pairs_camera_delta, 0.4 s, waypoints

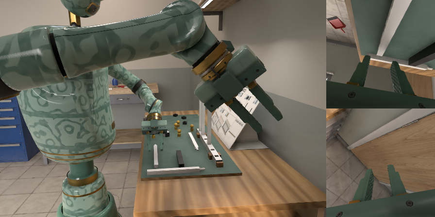R 178 18 394, 70 71 9, 66 -58 -48, 28. L -32 167 952, 6 85 -52, 100 -5 3, 40. Base. Camera 455, -3 -97 -23

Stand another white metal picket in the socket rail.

R: position x=+0 y=+0 z=+0 | L: position x=+2 y=+44 z=-1 rotation rx=-0.4 ry=+0.1 rz=-0.3 | base forward=+0 left=+0 turn_left=+0.0
